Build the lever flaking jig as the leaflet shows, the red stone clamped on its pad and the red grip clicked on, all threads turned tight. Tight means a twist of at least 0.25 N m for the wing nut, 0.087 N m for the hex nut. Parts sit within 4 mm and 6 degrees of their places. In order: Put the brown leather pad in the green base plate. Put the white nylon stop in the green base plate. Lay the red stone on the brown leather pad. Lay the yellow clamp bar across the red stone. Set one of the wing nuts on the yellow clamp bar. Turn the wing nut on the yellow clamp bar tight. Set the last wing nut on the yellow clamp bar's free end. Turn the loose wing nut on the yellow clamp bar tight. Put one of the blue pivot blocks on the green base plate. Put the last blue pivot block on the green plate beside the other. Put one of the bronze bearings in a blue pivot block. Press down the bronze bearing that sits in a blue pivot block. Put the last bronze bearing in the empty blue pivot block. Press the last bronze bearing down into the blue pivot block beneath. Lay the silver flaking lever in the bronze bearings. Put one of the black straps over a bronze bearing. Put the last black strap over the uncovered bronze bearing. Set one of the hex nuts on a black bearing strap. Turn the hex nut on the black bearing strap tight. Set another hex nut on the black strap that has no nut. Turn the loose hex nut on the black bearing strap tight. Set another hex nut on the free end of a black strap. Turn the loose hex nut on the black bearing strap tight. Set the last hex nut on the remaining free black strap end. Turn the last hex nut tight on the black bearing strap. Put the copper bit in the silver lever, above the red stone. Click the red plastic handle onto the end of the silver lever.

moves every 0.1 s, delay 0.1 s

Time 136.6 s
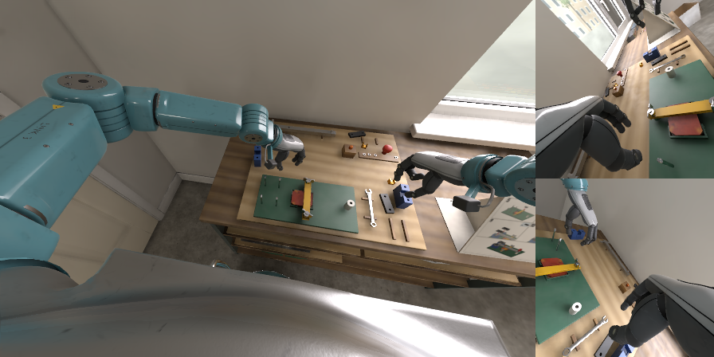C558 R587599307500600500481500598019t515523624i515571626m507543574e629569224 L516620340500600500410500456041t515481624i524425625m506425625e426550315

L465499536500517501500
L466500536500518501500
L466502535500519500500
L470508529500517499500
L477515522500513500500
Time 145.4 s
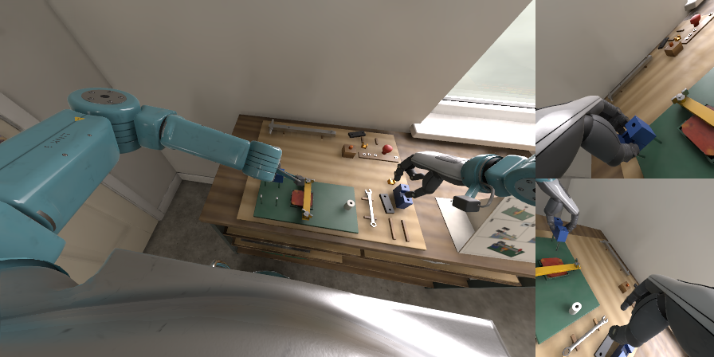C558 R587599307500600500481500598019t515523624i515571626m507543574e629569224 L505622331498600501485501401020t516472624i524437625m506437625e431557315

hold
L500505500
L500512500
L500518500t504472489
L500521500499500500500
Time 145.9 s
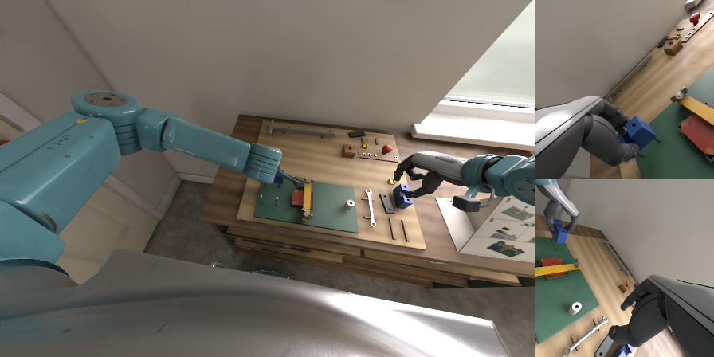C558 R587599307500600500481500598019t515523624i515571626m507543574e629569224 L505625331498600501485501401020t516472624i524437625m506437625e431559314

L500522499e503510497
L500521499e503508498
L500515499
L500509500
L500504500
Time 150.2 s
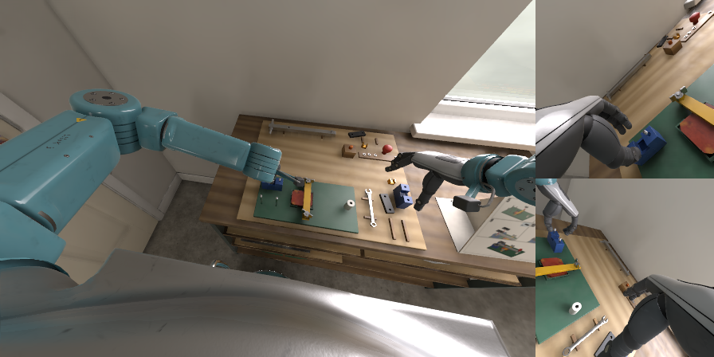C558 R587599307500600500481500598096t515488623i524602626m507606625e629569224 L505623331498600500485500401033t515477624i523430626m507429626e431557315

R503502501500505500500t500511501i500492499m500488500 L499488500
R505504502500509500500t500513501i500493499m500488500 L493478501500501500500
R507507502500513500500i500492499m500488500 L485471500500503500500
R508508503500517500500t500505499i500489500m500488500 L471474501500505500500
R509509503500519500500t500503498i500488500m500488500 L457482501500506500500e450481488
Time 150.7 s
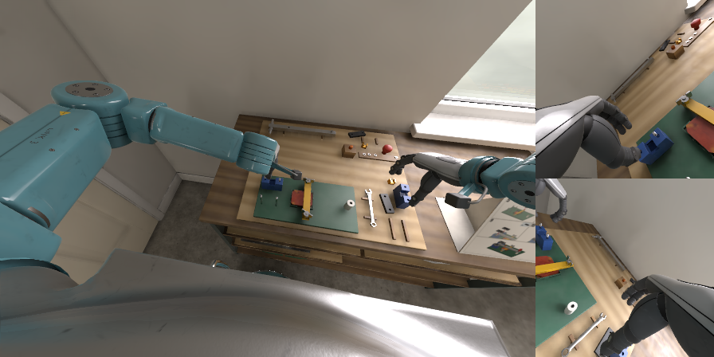C558 R589601308500600500493500600072t515503626i524591625m506588625e628571224 L501615331498600501483500401033t515477624i523430626m507429626e426552315

R509509503500519500500t500508499i500488500m500495500 L450487501500507499500e441483480
R509509503500518499500t500510500i500495500m500495500 L449489501499508499500e441484473
R510509503500519499500t500512500i500496500m500497500 L449491501499508500500e442487467
R510509504500519500500t500502500 L449490501500508500500e446488461
R510509504500519500500t500507499i500494499m500494499 L449490501500508500500e450489456
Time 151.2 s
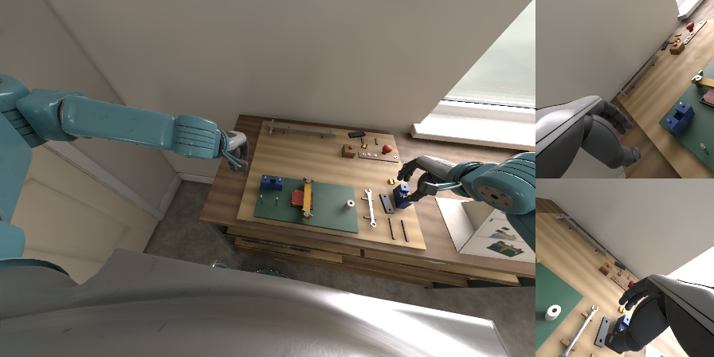C558 R594607310500600500531500595046t515515625i524576625m506576625e624579226 L474607332499600501469500405033t515477624i523430626m507429626e392543299

R510508503500518500500t500502500i500499500m500499500 L449490501499508500500e455489452
R510509503500519500500t500505500i500498500m500498500 L448490501499507500500e461492449
R509509503500519499500t500501500i500502500m500502500 L449490501500507500500e467495448
R509509503500519499500 L453491501500507500500e475496453
R510509503500518500500 L460492501500506500500
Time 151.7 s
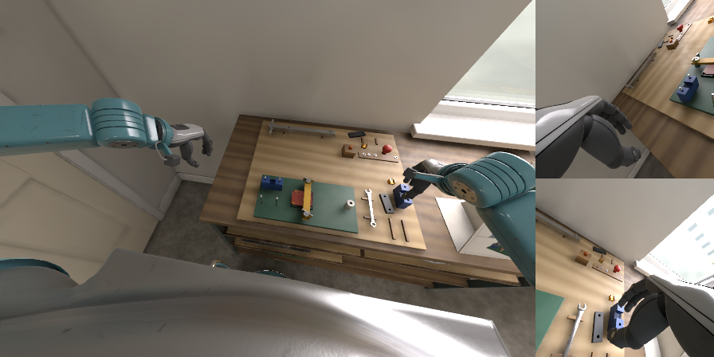C558 R600611312500600500561500579040t515519624i524574625m506574625e618586231 L447602332500600501456500410033t515477624i523430626m507429626e372539273

R510509504499518500500 L472494501500505500500
R510509504499519500500 L482497501
R510509504500519500500 L491499501
R510509503500519499500
R510509503500519499500
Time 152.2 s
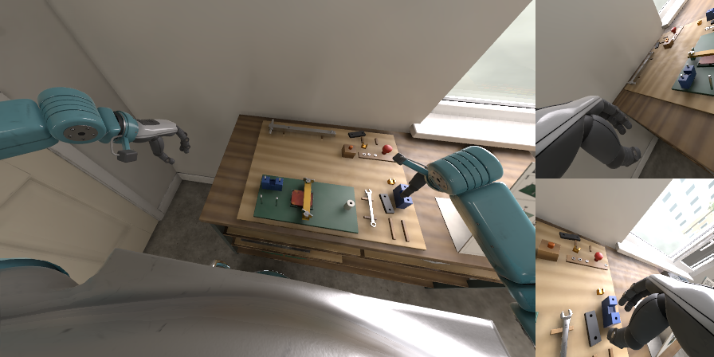C558 R605616313500600500584501554041t515519624i524575625m506575625e612591237 L436600332500600500451501413033t515477624i523430626m507429626e369539264

R510509503500519500500
R510509503500518500500
R510509503500518499500
R509509505500518499500e499496514
R508509505500518500500e520474517
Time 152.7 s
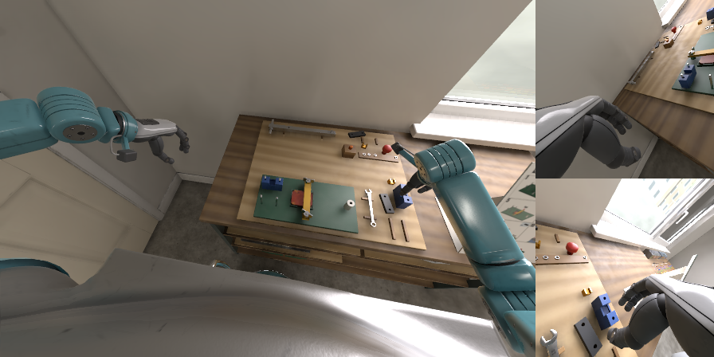C558 R610621315500600500598500522041t515519624i524575625m506575625e608593244 L436600332500600500451500413033t515477624i523430626m507429626e369539265

R511508503500519500500e527465518
R512509501500520500500e519471517
R510509502500518500500e509481515
R508507503500515500500e504486513
R506505502500511501500e502491509
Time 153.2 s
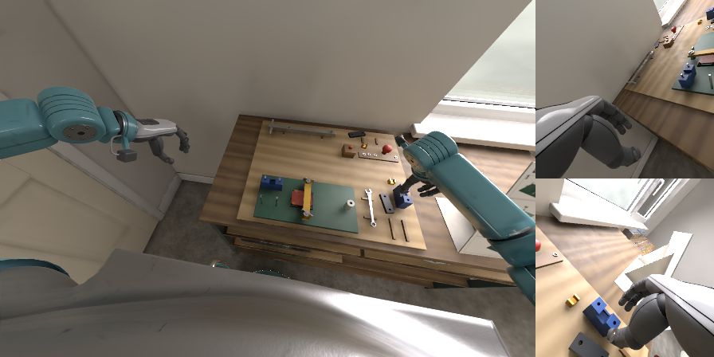C558 R615625317500600500599499489041t515519624i524575625m506575625e616580252 L436600332500600500451500413033t515477624i523430626m507429626e369539264

R504504501500507501500e501495505
hold
R500501501500501500500
hold
hold
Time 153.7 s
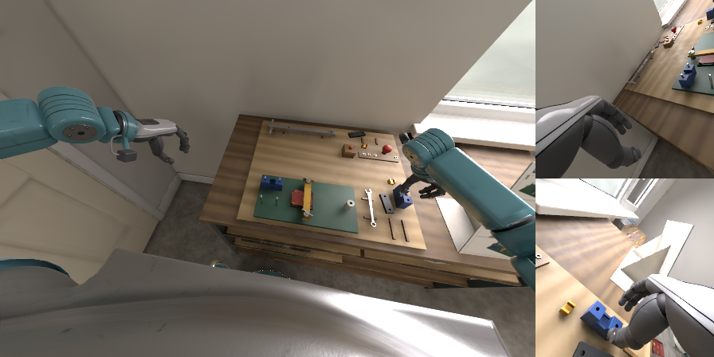C558 R617627317500600499598500480041t515519624i524575625m506575625e616579254 L436600332500600500451500413033t515477624i523430626m507429626e369539264

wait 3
R500503503501500499500
R501507506
R501512506
R502516505
R501518502
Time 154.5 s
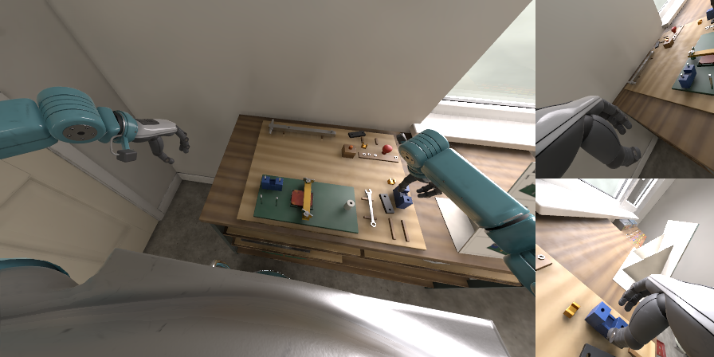C558 R617630319500600500598500480041t515519624i524575625m506575625e614580255 L436600332500600500451500413033t515477624i523430626m507429626e369539264

R500518501
R500516500
R500512500
R500506500
R500502500
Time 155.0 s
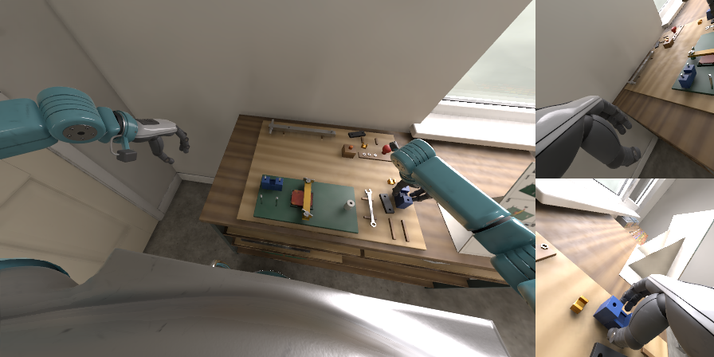C558 R617638320500600500598500480041t515519624i524575625m506575625e612583255 L436600332500600500451500413033t515477624i523430626m507429626e369539264

hold
Rt500502500i500498500m500498500
Rt500505500i500496500m500496500
hold
Rt500504500i500496500m500496500
Rt500503500i500496500m500496500
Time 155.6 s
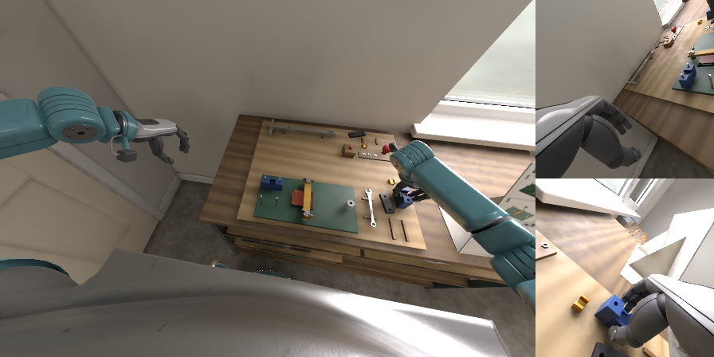C558 R617639320500600500598500480033t515523624i524571625m506571625e612583255 L436600332500600500451500413033t515477624i523430626m507429626e369539264

Rt500503500i500496500m500496500
Rt500503500i500496500m500496500
Rt500504500i500496500m500496500
Ri500496500m500496500
Rt500499500i500496500m500499500
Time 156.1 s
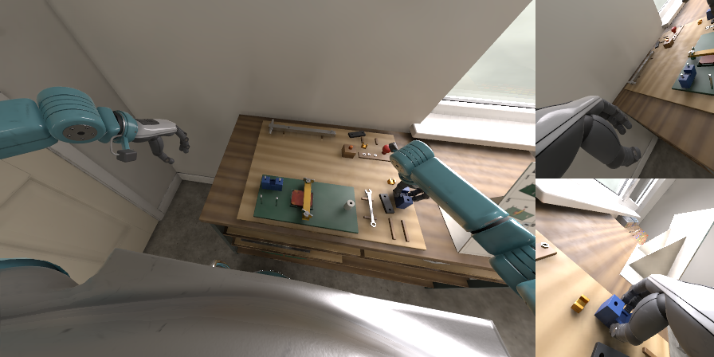C558 R617639320500600500598500480024t516526624i524565625m506565625e612583255 L436600332500600500451500413033t515477624i523430626m507429626e369539264

Rt500505499i500498500m500498500
Rt501517495i499494498m500494497
Rt502527491i498490496m499489495
Rt503528490i498488496m499488495
Ri498487496m499487495
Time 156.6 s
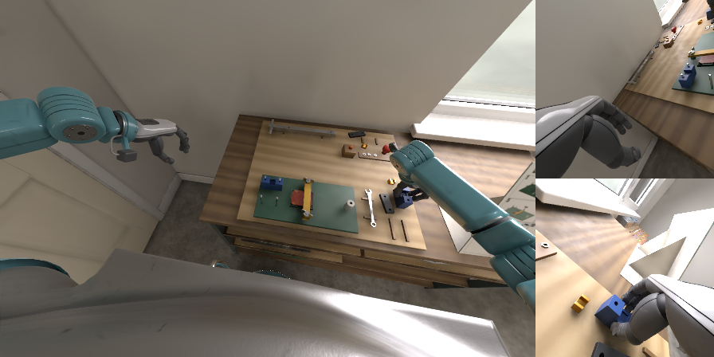C558 R617639320500600500598500480020t515529624i523564625m506564625e612583255 L436600332500600500451500413033t515477624i523430626m507429626e369539264

hold
hold
hold
R500495500
R500488500
R500476500
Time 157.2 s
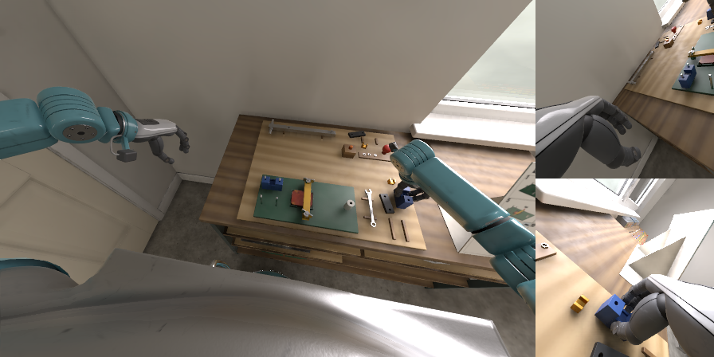C558 R617637320500600500598500480020t515529624i523564625m506564625e612582255 L436600332500600500451500413033t515477624i523430626m507429626e369539264

R499465500
R494455501500498500500e517472507
R487453501500494500500e523454511
R474467498500489500500e517459510
R460484496499484500500e506477510
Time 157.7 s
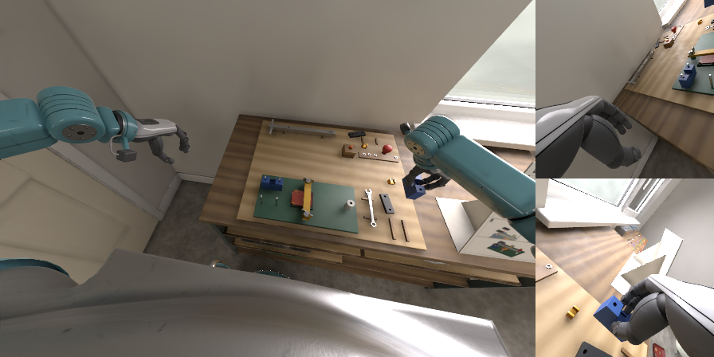C558 R611617320501600501599499488020t516529624i523564625m506564625e620568258 L436600332500600500451500413033t515477624i523430626m507429626e369539264

R453496496499481500500e498492511
R452499498499481501500e494497512
R452500498500481501500e491498514
R451499497500481500500e489499516
R451499497500481500500e487500517
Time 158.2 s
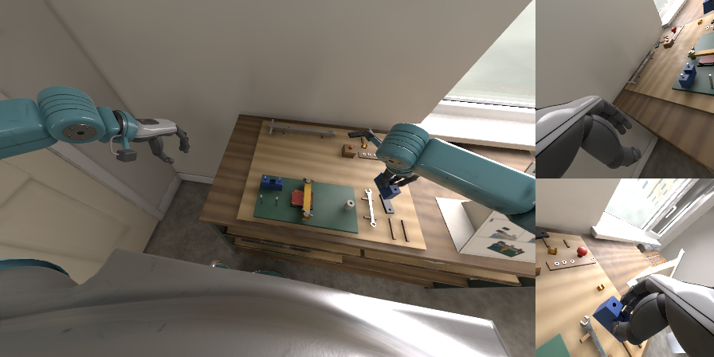C558 R586616318501600501597499523020t516529624i523564625m506564625e617565265 L436599332500600500451500413033t515477624i523430626m507429626e369539264

R452499498500481501500e485496520 L500500500
R452500498499480501500e484489524
R452500497499480500500e482482527
R452499497500481500500e479478529
R452499497500481501500e475475529
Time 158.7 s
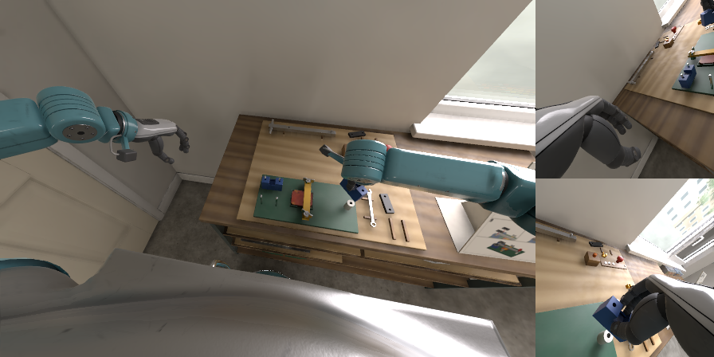C558 R561616317501600501583499555020t516529624i523564625m506564625e607559278 L436599332500600500451500413033t515477624i523430626m507429626e369539264

R452499497500481501500e472479527
R453499498500481500500t502526490e471490522
R453500497500481500500e471499518
R452499497499481500500e470502515
R452499497499481500500e470501514
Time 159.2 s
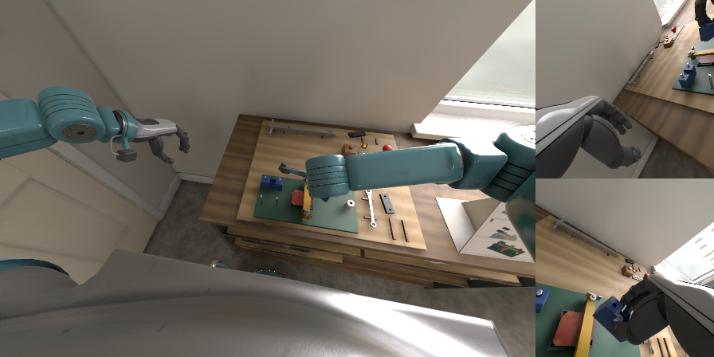C558 R535616315501600501559499581020t516529624i523564625m506564625e591554290 L436599332500600500451500413033t515477624i523430626m507429626e369539264

R452499497500480501500e469500512
R452500497500480501500e469499511
R453499498500481501500e469499509
R456500498500482500500e471499507
R460500498500484500500e475504504
